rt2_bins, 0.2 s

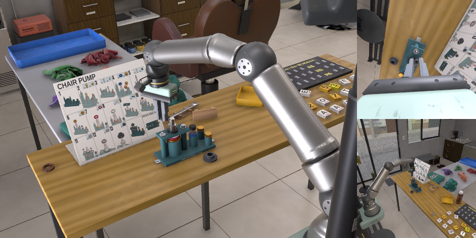R 655 153 171, 0 -1 -100, 90 44 0, 13. Base. Camera -428 675 861, 76 -41 -51, -50 -86 -6

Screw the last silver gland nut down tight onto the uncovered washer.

0 126 133 115 129 128 139 255 128 128 128
